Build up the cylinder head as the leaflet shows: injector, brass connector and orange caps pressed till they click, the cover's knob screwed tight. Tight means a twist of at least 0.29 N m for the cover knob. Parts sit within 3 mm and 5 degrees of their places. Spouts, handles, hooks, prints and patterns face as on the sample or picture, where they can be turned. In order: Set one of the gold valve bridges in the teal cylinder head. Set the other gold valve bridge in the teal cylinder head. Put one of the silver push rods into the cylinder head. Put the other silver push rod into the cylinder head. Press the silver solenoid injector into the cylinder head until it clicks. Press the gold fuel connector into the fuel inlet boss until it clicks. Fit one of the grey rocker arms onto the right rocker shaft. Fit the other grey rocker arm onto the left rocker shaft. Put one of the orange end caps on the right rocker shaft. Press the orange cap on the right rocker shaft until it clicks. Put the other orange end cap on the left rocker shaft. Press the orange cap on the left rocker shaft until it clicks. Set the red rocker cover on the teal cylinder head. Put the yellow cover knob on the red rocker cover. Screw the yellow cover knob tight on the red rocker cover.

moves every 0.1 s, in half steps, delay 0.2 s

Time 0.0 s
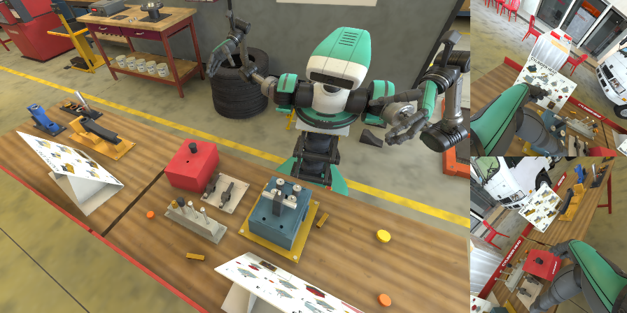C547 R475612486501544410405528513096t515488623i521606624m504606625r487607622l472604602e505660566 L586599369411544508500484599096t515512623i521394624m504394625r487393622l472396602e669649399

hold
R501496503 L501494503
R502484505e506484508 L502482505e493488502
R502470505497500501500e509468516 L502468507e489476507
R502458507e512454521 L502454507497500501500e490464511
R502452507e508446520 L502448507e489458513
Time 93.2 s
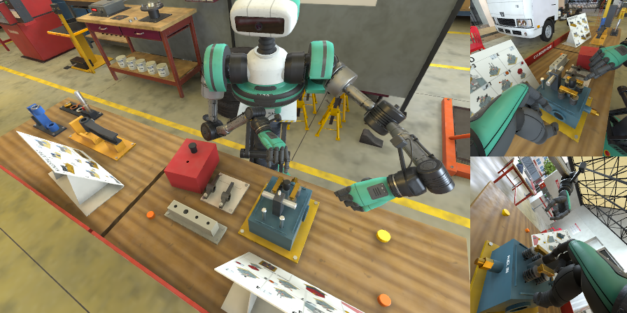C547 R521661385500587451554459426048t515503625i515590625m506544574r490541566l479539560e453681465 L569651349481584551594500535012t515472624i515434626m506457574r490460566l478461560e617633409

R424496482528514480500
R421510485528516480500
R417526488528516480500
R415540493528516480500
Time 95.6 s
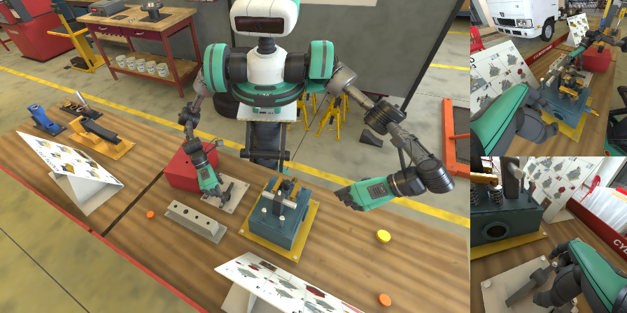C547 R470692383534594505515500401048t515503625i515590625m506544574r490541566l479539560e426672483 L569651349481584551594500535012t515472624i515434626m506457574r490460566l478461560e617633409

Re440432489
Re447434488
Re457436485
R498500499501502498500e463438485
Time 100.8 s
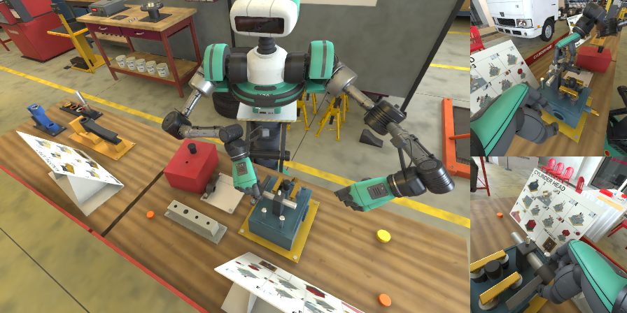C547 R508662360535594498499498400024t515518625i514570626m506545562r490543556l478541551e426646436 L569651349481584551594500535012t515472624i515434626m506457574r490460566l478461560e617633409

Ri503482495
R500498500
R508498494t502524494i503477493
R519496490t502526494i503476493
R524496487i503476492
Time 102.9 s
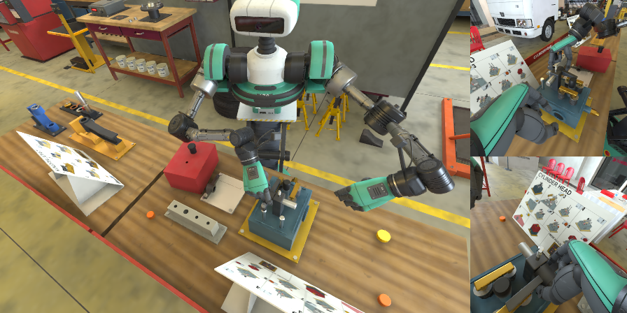C547 R516662356535594498499498400027t515516625i514570625m506545562r490543556l478541551e434646430 L569651349481584551594500535012t515472624i515434626m506457574r490460566l478461560e617633409

Ri501509500m500499506r500499502
Rm500498507r500498506l500499504
Rt500501500i500501500m500499508r500499504l501499504
Rt501504500m500500506r500498504l501499506
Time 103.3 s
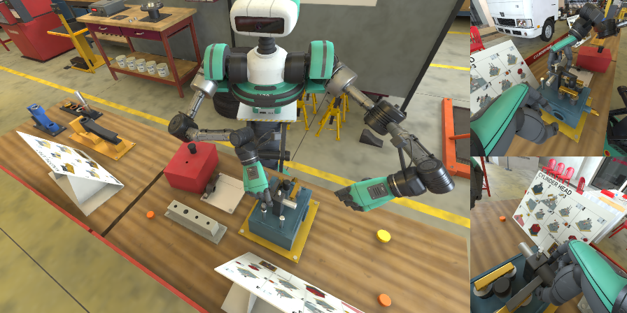C547 R516662356535594498499499400034t515512625i515578626m506544566r490542557l478541552e434646430 L569651349481584551594500535012t515472624i515434626m506457574r490460566l478461560e617633409

Ri500498500r500499505
Rt500503500m500500502l500499504
Rt500503500m500500501r500501503l500500502
Rm500500501r500500502
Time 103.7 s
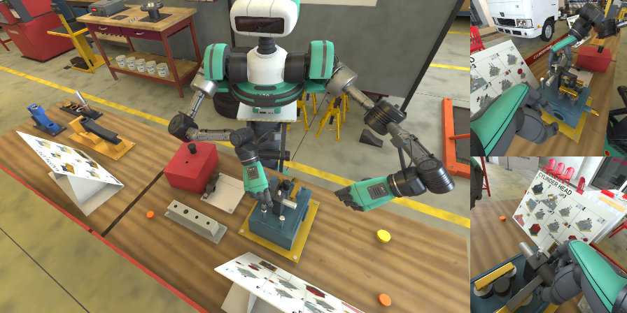C547 R516662356535594498499499400031t515515625i515578625m506544573r490540563l479539558e434646430 L569651349481584551594500535012t515472624i515434626m506457574r490460566l478461560e617633409

R498496499 L497500501t500503500i500497500
R496482501t500503500 L485500512t500509500i500492500
R491464501 L468500525498498499500t500514500i500487500
R483450505e485474495 L445500540496494499500t500517500i500483500
R469448515501498498500t500500499 L428502553494492498500t500516500i500484500
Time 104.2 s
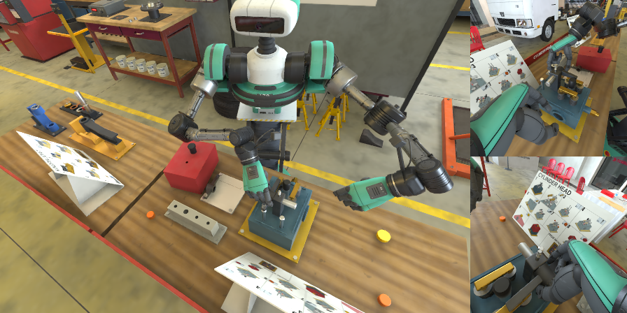C547 R515660356535594498499499400029t515516625i515577625m506543574r490540566l478539559e433644430 L567651350481584551594500535020t515477624i515429626m506457574r490460566l478461560e619635410

R443464531501496496500t500499500 L417504562495494496500t500511500
R416484545502496494500 L412504564494494498500
R403496553502494494500 L406506562494492498500
R402500556502494494500 L404508561496492499500
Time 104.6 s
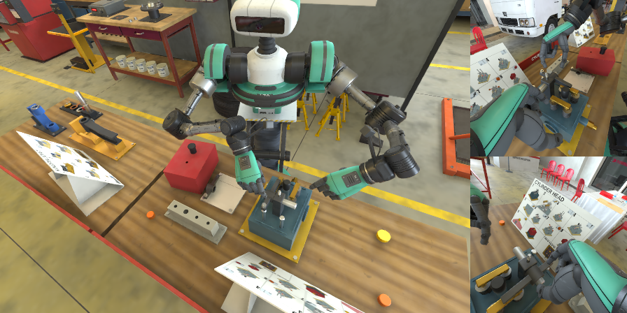C547 R506651360536593499500499400028t515517624i515577625m506543574r490540566l478539559e423642436 L552652362481586547592499539046t515495624i515411626m506457574r490460566l478461560e623639415

R402500556502494494500 L405512558496492499500e492512499
R402500555502494494500 L405518553494492498500
R402500555501494492500 L404520549494492498500
R400500556501494492500 L401524546494492498500
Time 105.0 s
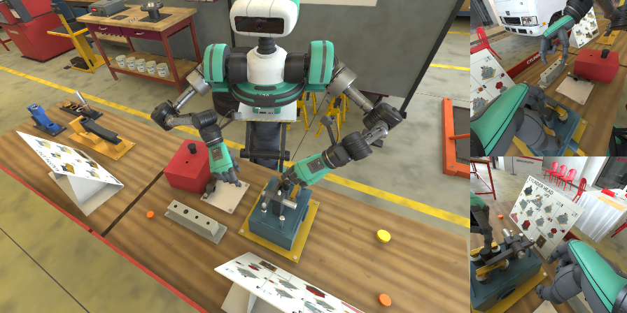C547 R485651372540592501504499400029t515517625i515577625m506543574r490540566l478539559e407640455 L531654374480588543590499544047t515496624i515411626m506457574r490460566l478461560e621642416

R400500556502494494500 L401528539494492498500
R400500556502494494500 L401532535494494498500
R402500555502494494500 L402538531494494498500
R402500555502494494500 L401540527494492498500
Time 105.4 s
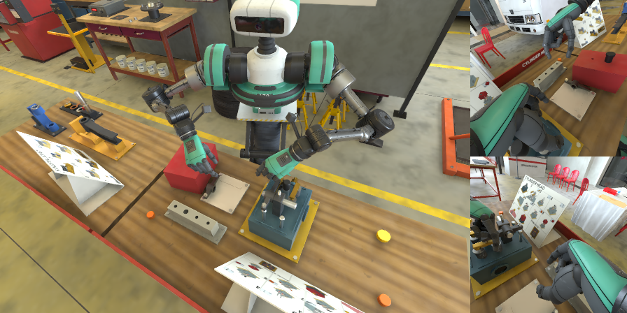C547 R464651383545589503508499400029t515517625i515577625m506543574r490540566l478539559e396627481 L510660383479590538587499549047t515496624i515411626m506457574r490460566l478461560e611647411

R402500555503494492500e509356588 L403544521494492498500
R400498554503494492500e521390567 L403546517494494498500
R397496553500496494500 L403548517494494498500
R400498554500496494500 L401548516494492498500
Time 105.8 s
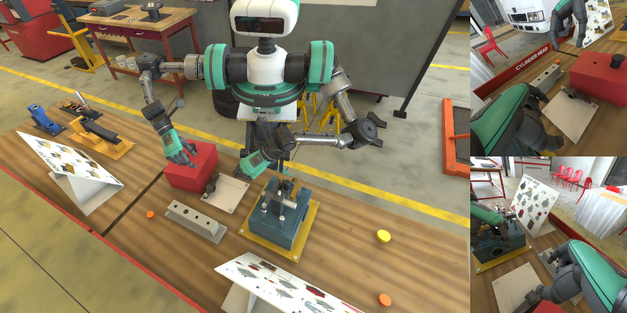C547 R447652394548588506512500401029t515517625i515577625m506543574r490540566l478539559e396604496 L492668388479592535585499553047t515496624i515411626m506457574r490460566l478461560e599651408

R407500552502494494500 L401552516494492498500
R419500548502494494500 L404552513494494498500
R439500536501494496500 L419556514496494499500
R460500524501496496500 L436558513496494499500e445512510
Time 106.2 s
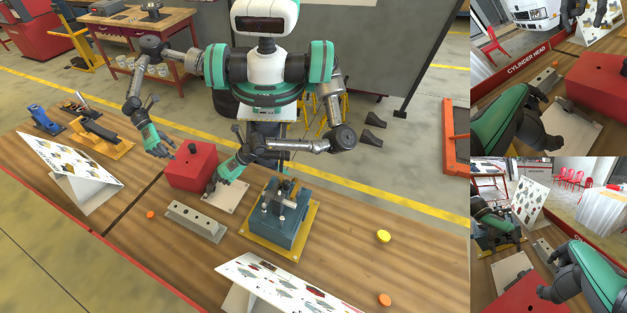C547 R423651406552585508516499401029t515517625i515577625m506543574r490540566l478539559e401594508 L468679392479593530582500557047t515496624i515411626m506457574r490460566l478461560e577656407

R481500512 L463554508
L484542503
L497524501
hold
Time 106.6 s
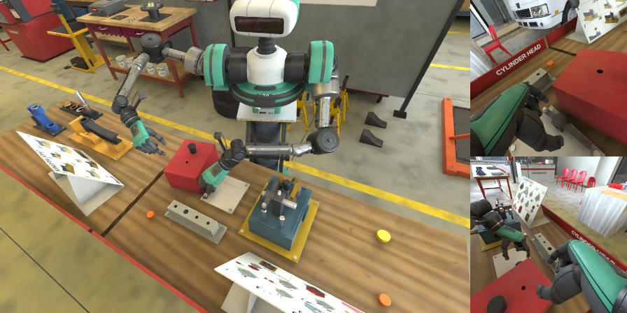C547 R416651410554584509518499402029t515517625i515577625m506543574r490540566l478539559e401594509 L456691394480594528580500559047t515496624i515411626m506457574r490460566l478461560e569658410

hold
hold
L499526504t500496500i500501500
L497552508499502502500t500490500i500507500
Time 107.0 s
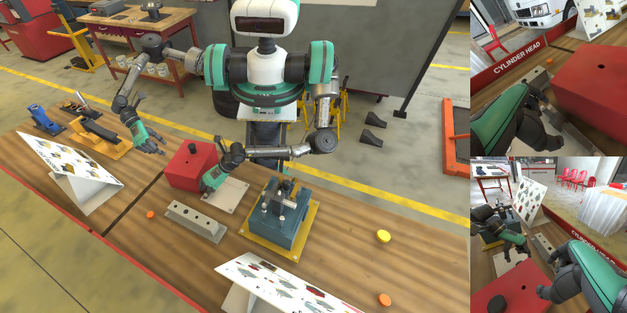C547 R416651410554584509518500402029t515517625i515577625m506543574r490540566l478539559e401594509 L456693395479594528580500560047t515496624i515411626m506457574r490460566l478461560e569659410

L497552508t500487500i500511500
L497532503t500488500i500511500
L499516504t500490500i500511500
Lt500491500i500511500
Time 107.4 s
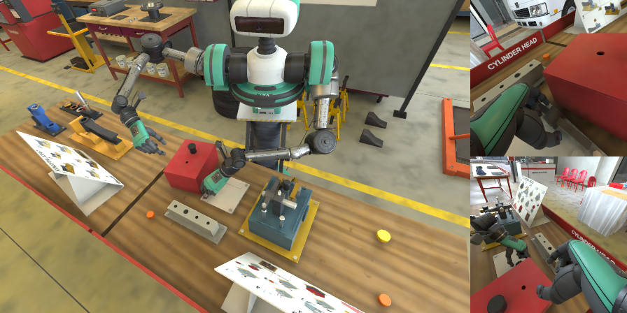C547 R416651410554584509518500402029t515517625i515577625m506543574r490540566l478539559e401594509 L455702396479594528581501559031t515484624i515420626m506457574r490460566l478461560e569662413

L500500500t500497500i500506499r500500499l501500499
Lt501488497i502515496m500500497r500500497l501500498
Lt502477494i503525493l501500497
Lt502475493i503525493m500500497r500500497
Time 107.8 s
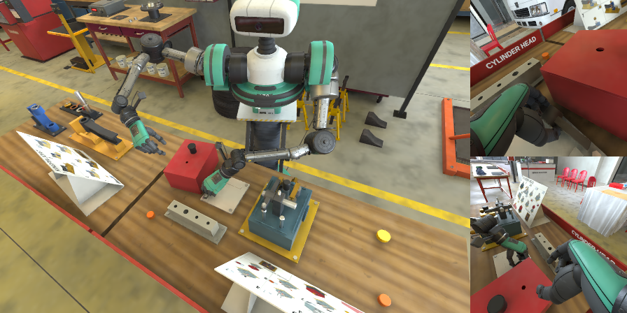C547 R416651410554584509518500402029t515517625i515577625m506543574r490540566l478539559e401594509 L455702396479594528581501559025t515481625i515425626m506457574r490460566l479461560e569662413

Lt502472492i503528492m500500497r500500497l501500497
Lm500500497r500500497
Lt501480495i503520495m500500497r500500497l501499498
Lt500488498i502512498m500500497r500500497l500500498
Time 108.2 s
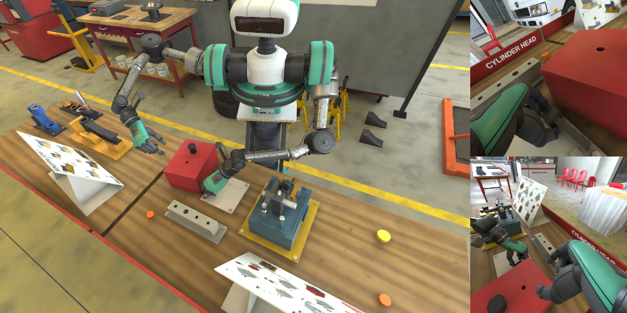C547 R416651410554584509518500402029t515517625i515577625m506543574r490540566l478539559e401594509 L455703396479594528581501559022t516479624i515428625m506457570r490460562l479461556e569662413

L503490499m500500497l500500498
L503472499m500500497r500499497l500500498
L507450487t501486497i502514497m500500497l500499498
L518436473t502482496i502517496m500499498
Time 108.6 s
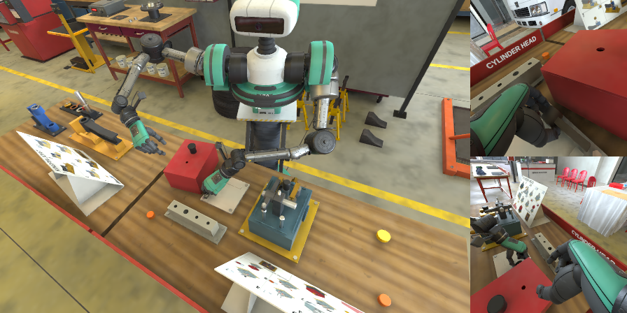C547 R416651410554584510518500402029t515517625i515577625m506543574r490540566l478539559e401594509 L455701396479594528581501559023t514480624i515427625m506456565r490460559l479461553e569662412

L533430454t502479495i503520495m500499498r500499499l500499499
L545430439502502501500t503477494i503522494m500499499l500499499
L553432429502504501500t502474493i503525493r499499499
L553434428t503471492i503527492r499499499l500499499e532458471
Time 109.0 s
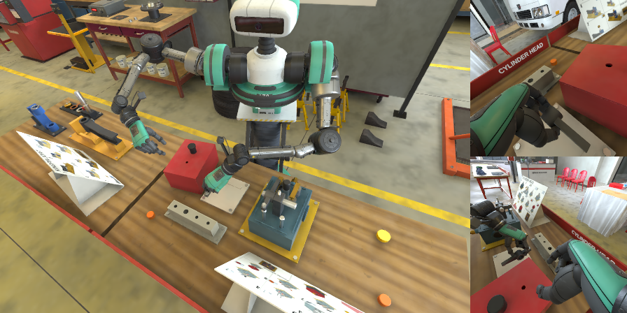C547 R416651410554584509518500402029t515517625i515577625m506543574r490540566l478539559e401594509 L461687387479594528581501559023t514479624i516428625m506455563r490459557l479459552e573656408

L553434428500502500500t503472492
L553432429500502500500t504470491i504528491r500498499
L553434429500504500500
L553434428
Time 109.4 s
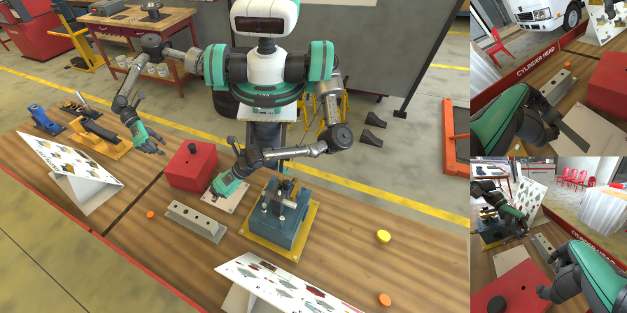C547 R416651410554584509518500402029t515517625i515577625m506543574r490540566l478539559e401594509 L472673372479594528582501557023t514479624i515428625m506455563r490458556l478458551e579648402

L553434428501502498500
L553434429501502498500
L553434429500502500500
L554434430500502500500
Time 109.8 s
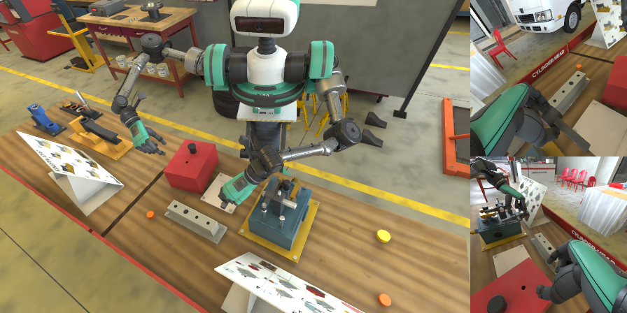C547 R416651410554584509518500402029t515517625i515577625m506543574r490540566l478539559e401594509 L484660356481594529583500555022t515479624i515428625m506455563r490457556l478458551e582640399

L556436431498504499500
L558440431
L566446434500502500500
L577454438500502500500
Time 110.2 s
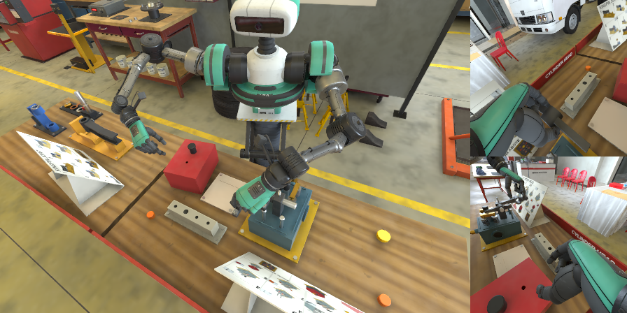C547 R416651410554584509518500402029t515517625i515577625m506543574r490540566l478539559e401594509 L496647341481594529585501553022t515479624i515428625m506455563r490457556l478458551e581631396

L588472448500504500500
L597492464500504500500
L598518486
L593542507500502500500e574532520
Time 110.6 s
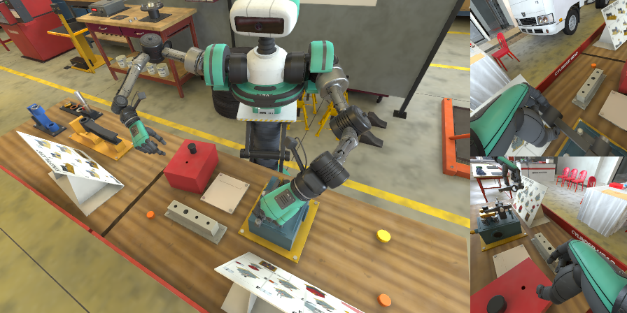C547 R416651410554584509518500402029t515517625i515577625m506543574r490540566l478539559e401594509 L514641330481594530586501551022t515479624i515428625m506455563r490457556l478458551e584625394

L588556522
L582562531500504500500
L575562533
L568560530
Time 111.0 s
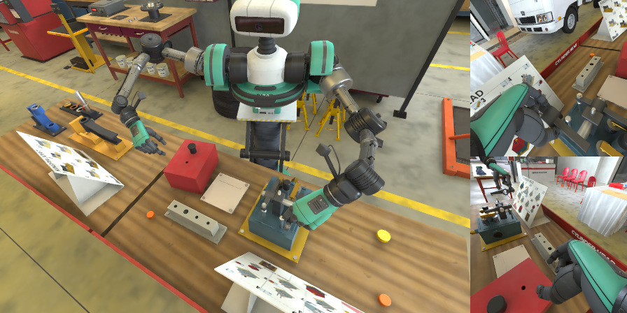C547 R416651410554584509518500402029t515517625i515577625m506543574r490540566l478539559e401594509 L533653333482594529587501550022t515479624i515428625m506455563r490457556l478458551e600633400

L543544528
L508524526
L489508519500502500500
hold
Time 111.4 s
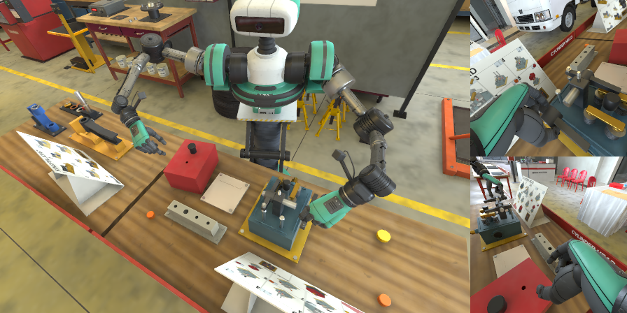C547 R416651410554584510518500402029t515517625i515577625m506543574r490540566l478539559e401594509 L542663339482594530587501549022t515479624i515428625m506455563r490457556l478458551e610640407

hold
L500496500
hold
hold
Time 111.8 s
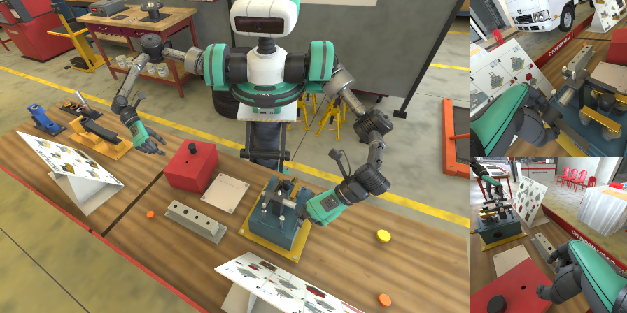C547 R416651410554584510518500402029t515517625i515577625m506543574r490540566l478539559e401594509 L541663340482594530587501549022t515479624i515428625m506455563r490457556l478458551e610640407

hold
L497496501
hold
hold
hold
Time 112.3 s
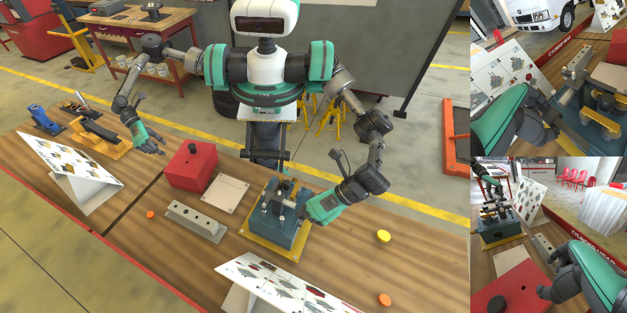C547 R416651410554584510518500402029t515517625i515577625m506543574r490540566l478539559e401594509 L540663341482594530587501549022t515479624i515428625m506455563r490457556l478458551e610640407

L493494508501496498500
L484494516
L484496516499496497500
L488496511
L489496507
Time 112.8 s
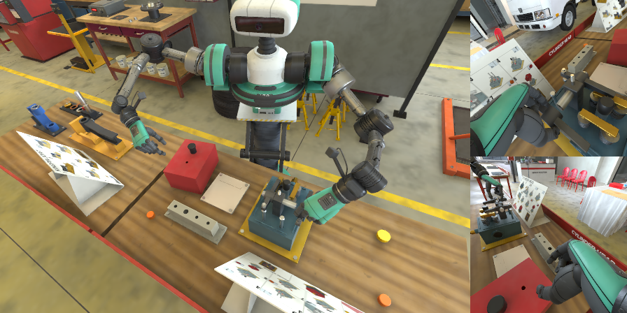C547 R416651410554584510518500402029t515517625i515577625m506543574r490540566l478539559e401594509 L539663342482594530587500550022t515479624i515428625m506455563r490457556l478458551e610640407

L490498505
hold
hold
L499496502
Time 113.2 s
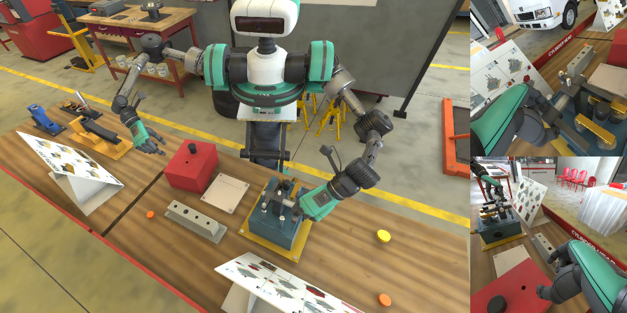C547 R416651410554584510518500402029t515517625i515577625m506543574r490540566l478539559e401594509 L536663344483594529586500551022t515479624i515428625m506455563r490457556l478458551e610641407

hold
L499498502
L492498506
L483496511502500501500
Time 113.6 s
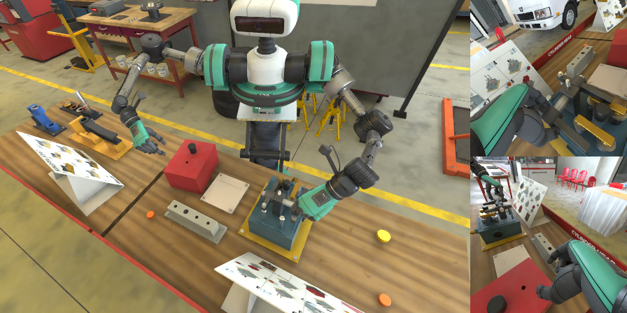C547 R416651410554584510518500402029t515517625i515577625m506543574r490540566l478539559e401594509 L536663344483594529586500551022t515479624i515428625m506455563r490457556l478458551e610641407

L478496515
L476496515
L478498514
L481498512
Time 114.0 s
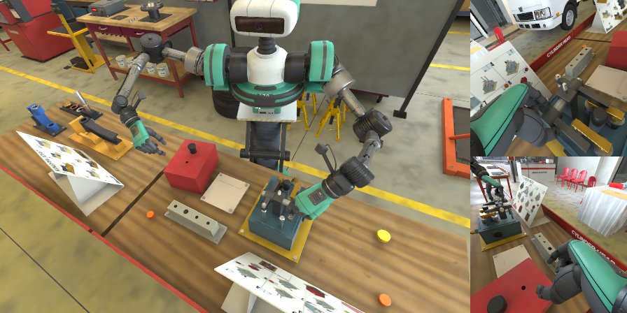C547 R416651410554584510518500402029t515517625i515577625m506543574r490540566l478539559e401594509 L533663346483594530586500551022t515479624i515428625m506455563r490457556l478458551e609642407

L484496509
L488496509
L494496504
hold
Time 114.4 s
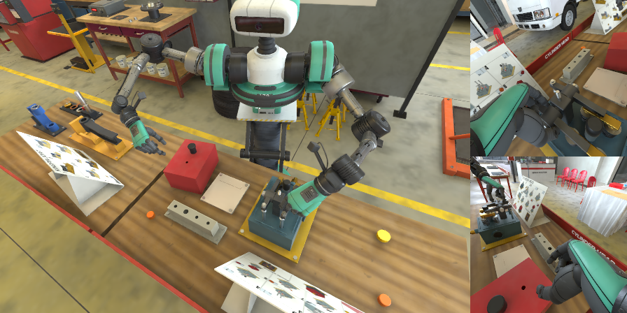C547 R416651410554584510518500402029t515517625i515577625m506543574r490540566l478539559e401594509 L528663348483594530586500551022t515479624i515428625m506455563r490457556l478458551e608642407

hold
hold
L499500502t501484497i502515497
Lt501500500i500501500
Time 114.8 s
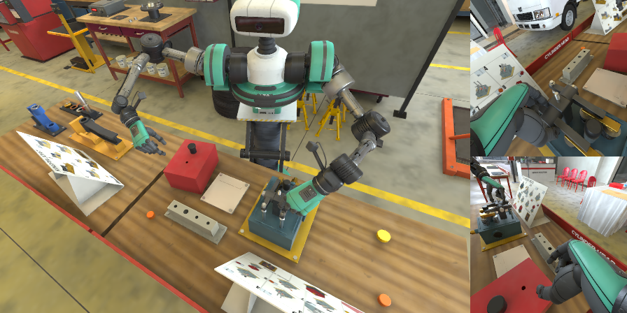C547 R416651410554584510518500402029t515517625i515577625m506543574r490540566l478539559e401594509 L528663348482594530586500551022t515479624i514428625m506455563r490457556l478458551e608642407

L499498502500502500500t500501500i500499500
Lt500501500i500498500
Lt500501500i500498500
Lt500502500i500497500
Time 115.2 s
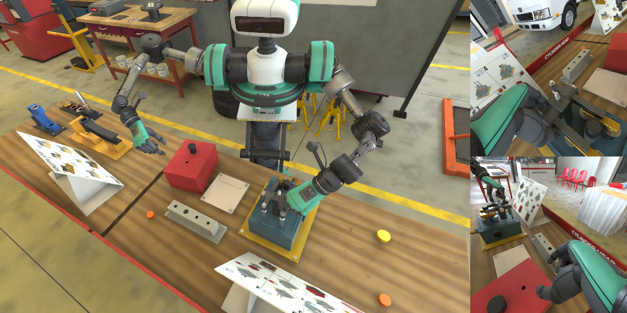C547 R416651410554584509518500402029t515517625i515577625m506543574r490540566l478539559e401594509 L528663348483594530586500551025t514481624i514427625m506455563r490457556l478458551e608642407

Lt501503500i501495500
Lt501503499
Lt501502500i501495500
hold
Li499501500
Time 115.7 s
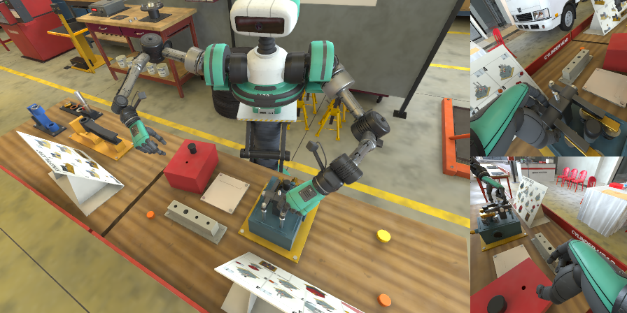C547 R416651410554584509518500402029t515517625i515577625m506543574r490540566l478539559e401594509 L528662349483594530586500550031t515484624i515422625m506455563r490457556l478458551e608642407

hold
Li500502500
Lm500501504r500501502l500501501
Lt500499500m500500506r500504504l501502505
Lm500500506
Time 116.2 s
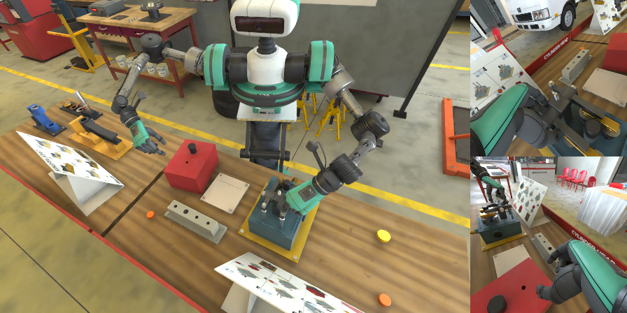C547 R416651410554584509518500402029t515517625i515577625m506543574r490540566l478539559e401594509 L528663349483594530586500550031t515485624i514423625m506456563r490457556l478459551e608642407

Lm500500504r500502503
L502500501
Lr500499501l500500501
Lr500499501
L500500500
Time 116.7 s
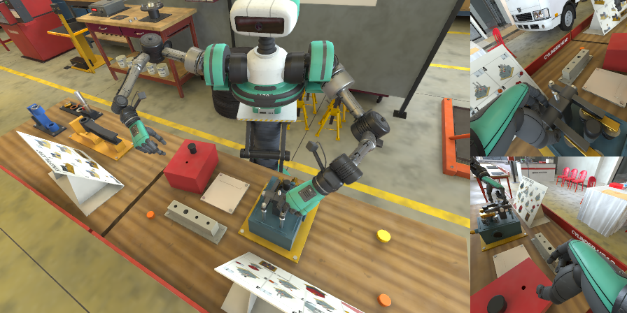C547 R416651410554584509518500402029t515517625i515577625m506543574r490540566l478539559e401594509 L528663349483594530586500550030t515484624i515422625m506456570r490460561l478461556e608642407

Li500501500r500499501
R501500498499500502500t500497500i500502500 L500496500
R497508490500502506500t500492500i500507500 L503482497
R490516480500502513500i500507500 L504466495e503482492
R483528469499502521500 L511454493e505476491
R479536457496504528500 L524452493502498501500
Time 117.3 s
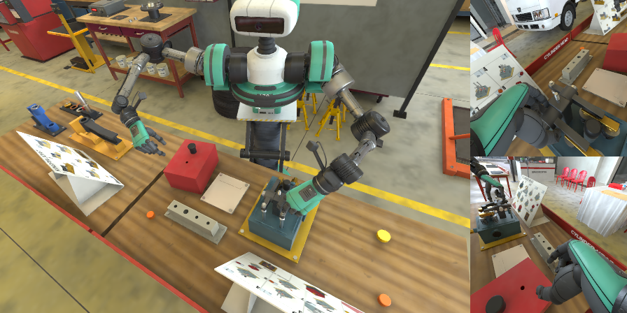C547 R415653409551585509517500401035t515512625i515581626m506543574r490540566l478539559e400595508 L528660348483594530586500550030t515484624i515423625m506456570r490459562l478461556e608641406

R478542450497506533500 L554464496505496504500m500500502r500500502l500500502
R475546445496506535500 L585480498506492506500m500500503
R476548443496506537500 L603494503508492507500m500500503
R478550443496506537500 L607498504511492506500m500500502r500500502l501500501
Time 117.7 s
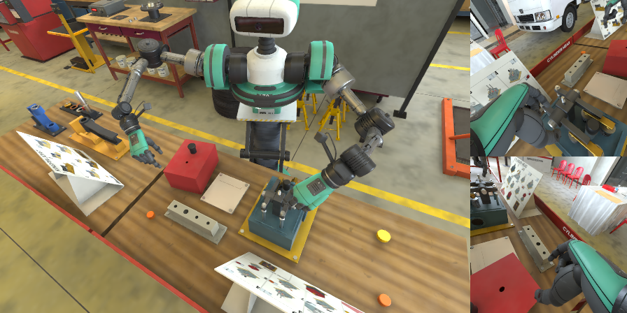C547 R410661399533594506514502401040t515509625i515584625m506543574r490540566l478539559e397600501 L536652347480593531585500552030t515484624i515423625m506456571r490459563l478461557e614638408

R475550445496506537500 L607500504511492506500t500499500m500500502l501500501
R473552444496508537500 L605500503511492506500
R473552444496508537500 L605500503511492506500r500501501l500500501
R474552442495506538500 L605498503511492506500e536484530
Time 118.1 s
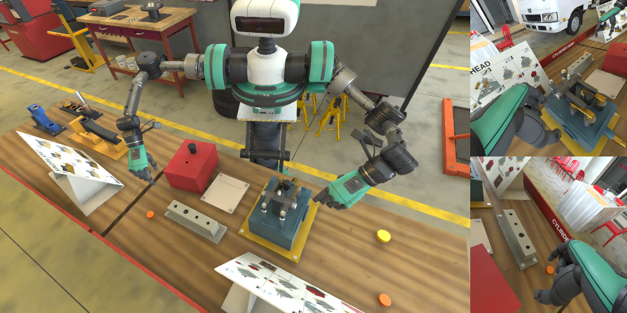C547 R404672387508600503509502400040t515509625i515584625m506543574r490540566l478539559e395613492 L559651348474590536582501558029t515484624i515423625m506456574r490459565l479461559e624637416

R474550442495506538500 L598498505508492507500e533482527
R475552445496508537500 L586500503509494505500
R479558452497506533500 L564500504507496505500
R482564462497504527500 L542500502504496501500
